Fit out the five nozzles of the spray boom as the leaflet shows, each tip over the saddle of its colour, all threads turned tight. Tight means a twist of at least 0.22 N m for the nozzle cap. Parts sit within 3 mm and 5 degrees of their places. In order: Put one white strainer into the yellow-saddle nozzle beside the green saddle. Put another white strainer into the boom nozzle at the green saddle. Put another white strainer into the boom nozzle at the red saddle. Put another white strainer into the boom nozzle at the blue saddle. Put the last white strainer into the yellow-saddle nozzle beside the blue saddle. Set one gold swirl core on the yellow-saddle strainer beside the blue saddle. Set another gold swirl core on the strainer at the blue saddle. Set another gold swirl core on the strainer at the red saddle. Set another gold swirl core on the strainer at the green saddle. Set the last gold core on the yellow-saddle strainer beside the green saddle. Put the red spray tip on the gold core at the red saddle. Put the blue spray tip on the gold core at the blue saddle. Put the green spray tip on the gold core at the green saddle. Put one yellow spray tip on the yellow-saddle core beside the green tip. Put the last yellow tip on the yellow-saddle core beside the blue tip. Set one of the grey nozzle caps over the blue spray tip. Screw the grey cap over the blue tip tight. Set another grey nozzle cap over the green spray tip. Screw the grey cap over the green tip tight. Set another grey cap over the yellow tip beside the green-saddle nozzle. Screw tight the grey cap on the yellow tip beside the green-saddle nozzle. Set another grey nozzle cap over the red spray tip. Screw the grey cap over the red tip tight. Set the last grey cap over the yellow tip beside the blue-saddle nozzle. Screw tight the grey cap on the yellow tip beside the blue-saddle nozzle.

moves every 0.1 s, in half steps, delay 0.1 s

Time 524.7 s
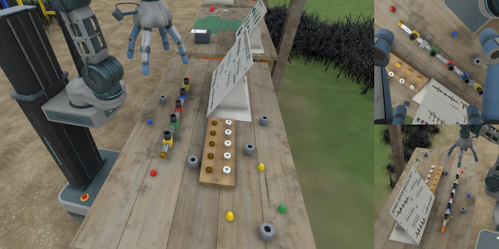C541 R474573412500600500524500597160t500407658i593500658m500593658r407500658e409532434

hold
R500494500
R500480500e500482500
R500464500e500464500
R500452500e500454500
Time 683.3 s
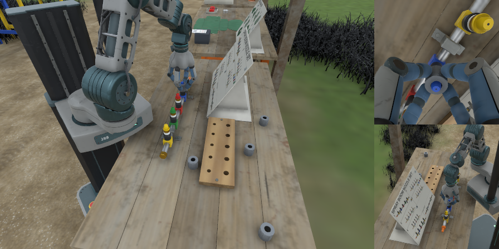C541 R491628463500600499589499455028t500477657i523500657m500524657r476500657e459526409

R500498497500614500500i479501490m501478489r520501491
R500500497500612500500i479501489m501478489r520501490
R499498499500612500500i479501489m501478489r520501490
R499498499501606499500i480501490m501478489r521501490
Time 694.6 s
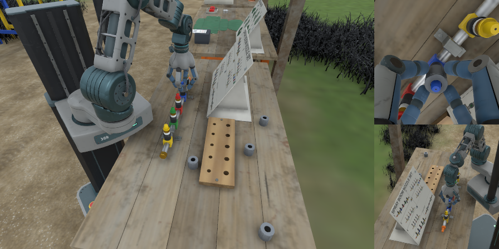C541 R491628462500600500600500493040t500471658i529500657m500530657r471500657e460526409

R500498500500388500500
R500500500500388500500
R500500500500388500500
R500500500500388500500
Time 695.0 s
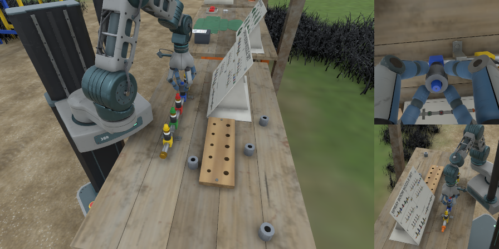C541 R491628462500600500574500567040t500471658i529500657m500530657r471500657e460525409

R500500500500388500500
R500500500500388500500e499504499
R500498500500388500500
R500498500500388500500
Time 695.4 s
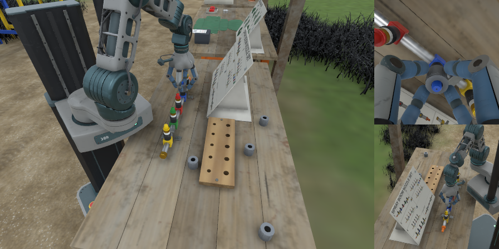C541 R491628462500600500504500600040t500471658i529500657m500530657r471500657e460525409

R499500501499386499500
R500502500499386499500
R500500500500388500500
R500498500500388500500
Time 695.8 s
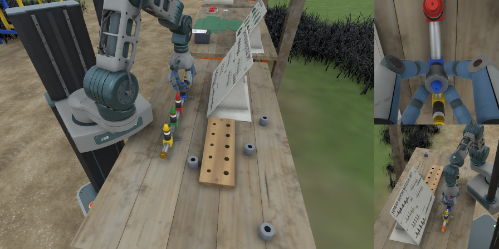C541 R491628462500600500430500571040t500471658i529500657m500530657r471500657e460525410

R500500500500388500500
R499500499500388500500
R499500499500388500500
R500500500500388500500
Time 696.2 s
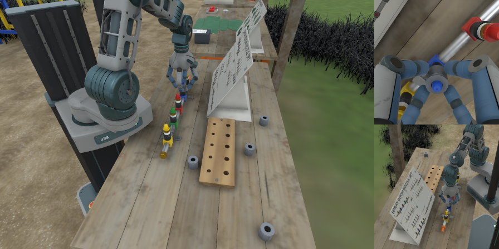C541 R491628462500600500400500509040t500471658i529500657m500530657r471500657e460525410

R500500500500388500500
R500500500500412500500
R500500500500454500500
hold
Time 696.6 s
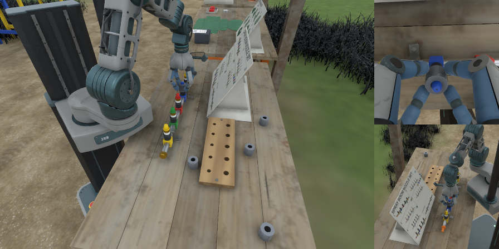C541 R491628462500600500423500436040t500471658i529500657m500530657r471500657e460524410

hold
hold
Rt500505500i495500500m500496500r504500500
hold
Rt500505500m500496500
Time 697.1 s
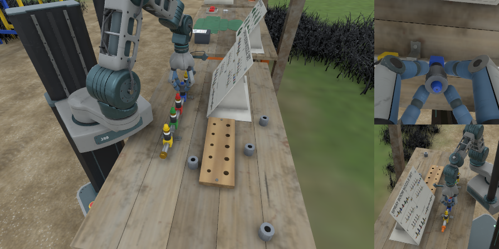C541 R491628462500600500424500435036t500473658i527500657m500528657r472500657e460524410

Rt500505500i495500500m500495500r504500500
Rt500501500i495500500
Rt500502499i499500500m500499500r501500500
Rt500507497i492500496m500491496r508500497
Rt500512494i484500491m500484492r516500492
Rt500515493i479500489m500479489r521500489
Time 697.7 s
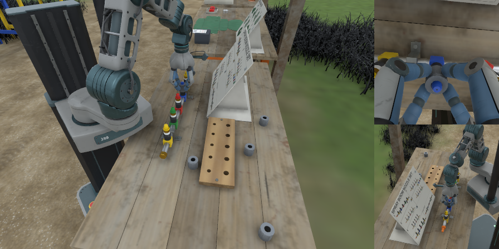C541 R491628462500600500424500435029t500477658i523500657m500524657r475500657e460524410

Rr520500490
R500498500500524500500
R500498500500566500500
R500498500500598500500
R500498500500610500500e495506491
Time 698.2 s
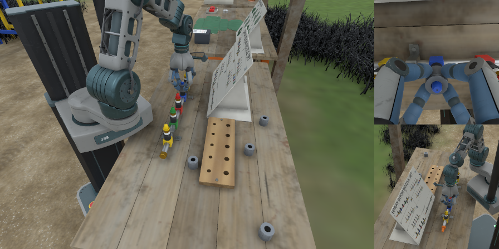C541 R491628462500600500408500460027t500477657i522500657m500524657r476500657e461524410

R500498500500612500500
R500498500500612500500
R500498500500612500500
R500498500499612499500
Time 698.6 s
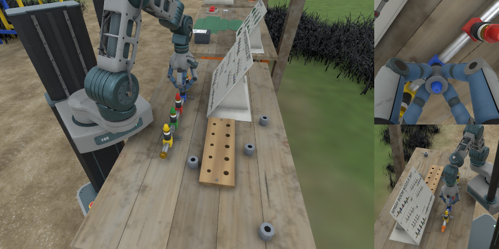C541 R491628462499600500407499538027t500478657i523500657m500524657r476500657e460525409

R500498500499612499500
R501498501500612500500
R501498501501612499500
R501498501500612500500
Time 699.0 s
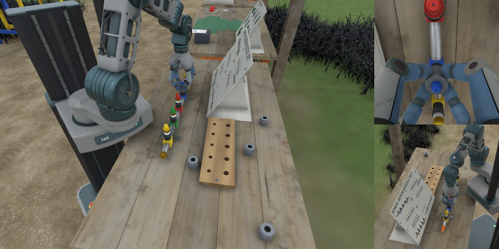C541 R491629462500600500462500593027t500477657i523500657m500524657r476500657e460525409

R501498501500612500500
R503498500500612500500
R503498500501612499500
R503498500500612500500
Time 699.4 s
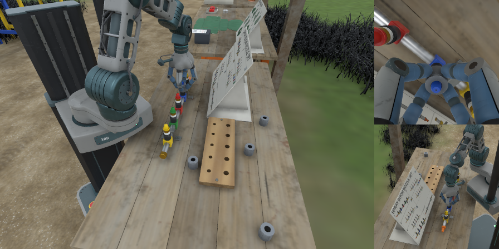C541 R491629462500600500540500592027t500477657i523500657m500523657r476500657e460525410

R501498499500612500500
R501498499500612500500e497506497
R501498499500612500500
R501498499500612500500
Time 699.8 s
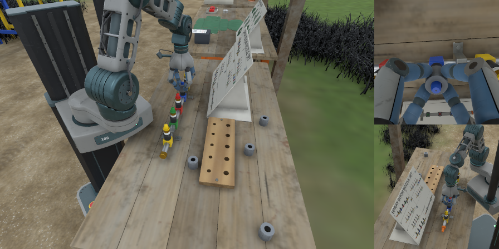C541 R491629463500600500594500535027t500477657i523500657m500523657r476500657e460526409

R501498499500612500500
R501498499500612500500
R501498499500612500500
R501498499499612499500
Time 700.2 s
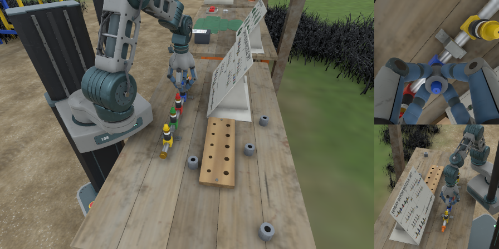C541 R491629463500600500594500467027t500477657i522500657m500523657r476500657e460526409

R500498497499590499500
R500498497500548500500
hold
hold
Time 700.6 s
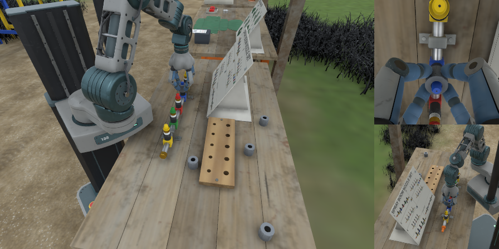C541 R491629463500600500559500420027t500477657i523500657m500523657r476500657e460526409

hold
Rt500507497i490500495m500490495r510500495
Rt500499500i501500500m500501500r499500500
Rt500498500i502500500m500502500r498500500
Rt500496500i504500500m500504500r496500500
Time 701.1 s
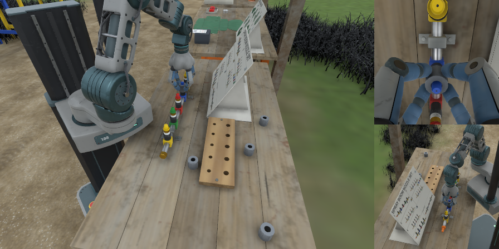C541 R491629462500600500559500419031t500475658i525500657m500525657r475500657e460526409

Rt500493500i506500500m500507500r493500500
Rt500493500i507500500m500505500r495500500
Rt500496500i504500500
hold
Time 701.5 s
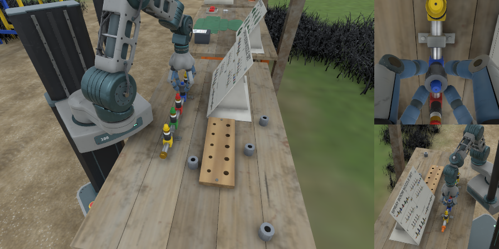C541 R491628462500600500559500419044t500468658i531500657m500531657r469500657e460526409

R499490501m500501500
R500474500
R501452499500496500500
R503434492500490500500
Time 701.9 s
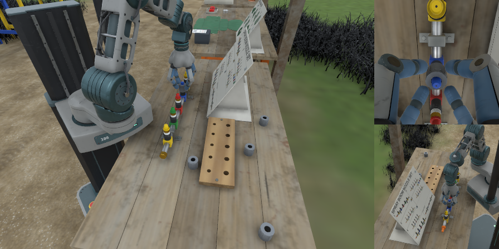C541 R491623462500600500560500420044t500468658i531500657m500531657r469500657e459525407

R509438475500482500500
R521460447500474500500
R530484427500466500500
R532500420500464500500
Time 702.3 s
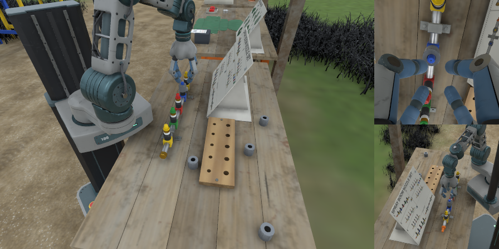C541 R495614453500600500573500431044t500468658i531500657m500531657r469500657e456522399

R532510420499464501500
R532514420499464501500
R535514420499464499500
R536512422499464499500
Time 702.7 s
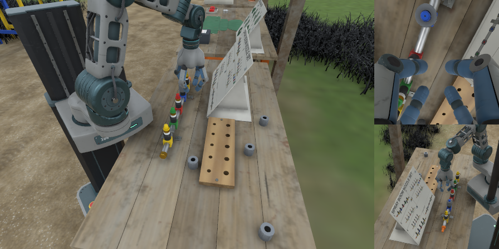C541 R501616439499600500586501450044t500468658i531500657m500531657r469500657e455521393

R542512425500464500500
R546512426500464500500
R547512428500464500500
R550512431499464499500
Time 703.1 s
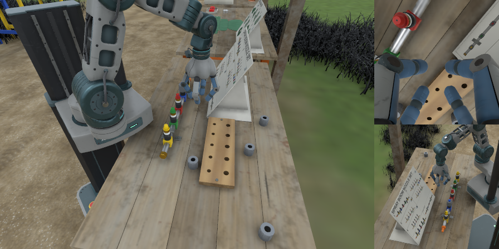C541 R511619421500600500597500477044t500468658i531500657m500531657r469500657e457522387

R554514432499462499500
R556514434500462500500
R557512435500464500500
R558512437499464499500e534524484
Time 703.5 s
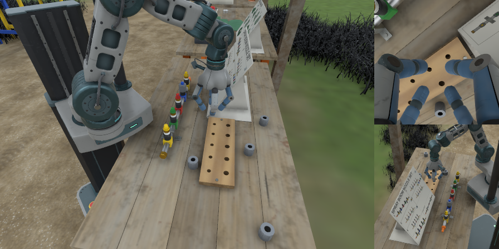C541 R523622407499600500600501503044t500468658i531500657m500531657r469500657e463525384

R560512438499464499500
R560512438499464499500
R563512441501464499500
R562514444501464499500
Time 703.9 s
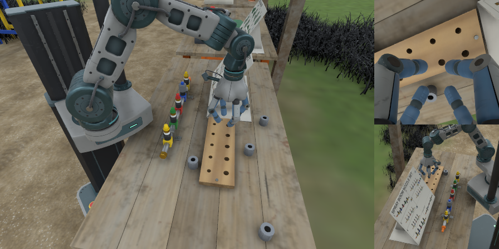C541 R536625395500600500596500529044t500468658i531500657m500531657r469500657e472530380

R563514441499464499500
R564512442499464499500
R555510451499468499500
R544508462499474499500
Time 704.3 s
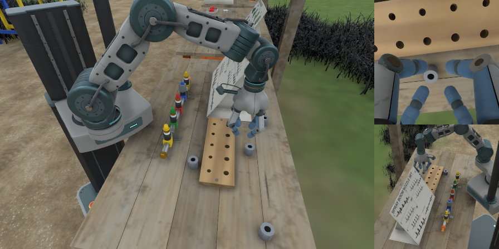C541 R549627383500600500586500552044t500468658i531500657m500531657r469500657e482537377

R528504477499484499500
R513502490
hold
hold
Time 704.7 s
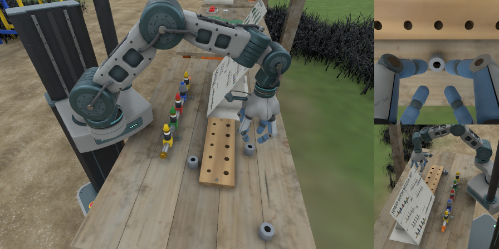C541 R552628380500600500582500558044t500468658i531500657m500531657r469500657e485539376

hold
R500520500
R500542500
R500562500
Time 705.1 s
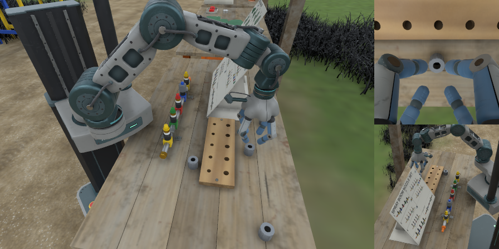C541 R552632380500600499582500558044t500468657i531500657m500531657r469500657e486540377

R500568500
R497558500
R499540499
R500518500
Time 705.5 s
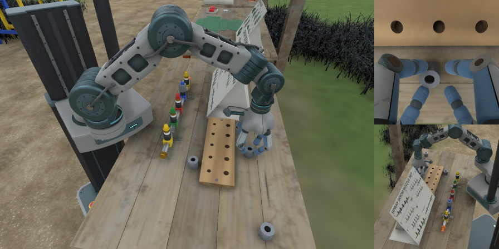C541 R552644380500600499582500558045t500468658i531500657m500531657r469500657e489544377

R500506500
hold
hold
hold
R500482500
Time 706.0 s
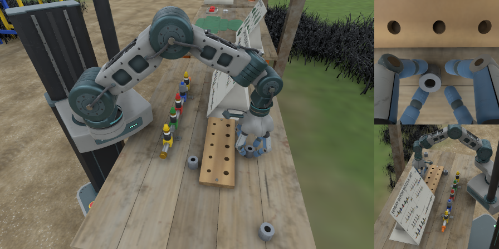C541 R552644380500600499582500558045t500468658i531500657m500531657r469500657e489545377

R500464500
R500442500
R500432500
R500438500e480484497
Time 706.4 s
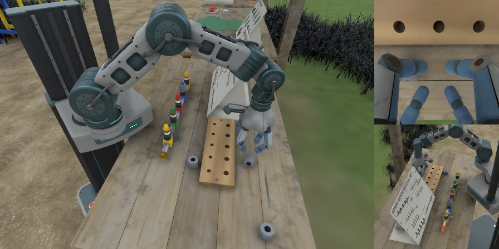C541 R552636380500600499582500558045t500468658i531500657m500531657r469500657e486540377

R500454500
R499476499
hold
hold
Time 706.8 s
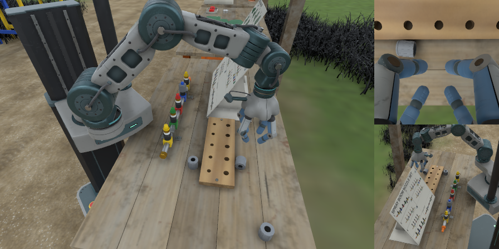C541 R552628380500600499582500558045t500468658i531500657m500531657r469500657e484539376

hold
hold
hold
Rt500499500i496500501m500501501r500500501
Ri491500497
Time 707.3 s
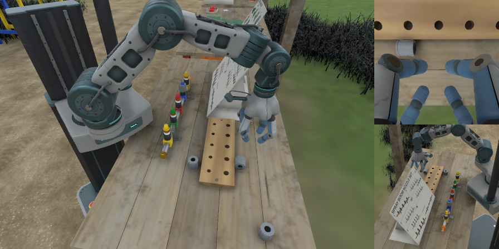C541 R552628380500600499582500558045t500468658i531500657m500532657r469500657e484539376

Rm500501500
Ri492500497
Ri492500497
Ri492500496
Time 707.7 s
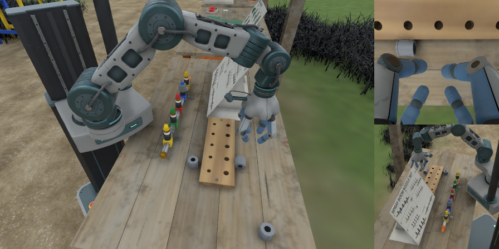C541 R552628380500600499582500558046t500467658i521500654m500533657r469500658e484539376

Ri492500496
Ri492500496
Ri492500496
Ri492500495
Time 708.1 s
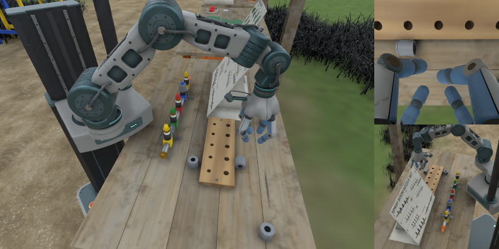C541 R552628380500600499582500558047t500467658i511500650m500533657r469500658e484539376

Ri493500495
Ri493500495
Ri493500495
R496502496501492499500i488500490
